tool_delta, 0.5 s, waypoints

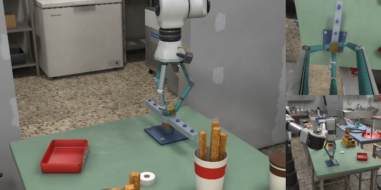R 70 441 1047, 0 100 0, -100 0 -4, 24, tips 0 -17 198, 21 8 200, -14 9 198. Base. Camera 522, 0 36 93, 100 1 0

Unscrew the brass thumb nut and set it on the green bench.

R504500500499500453485t500511497i481489493m513496495 B501500500
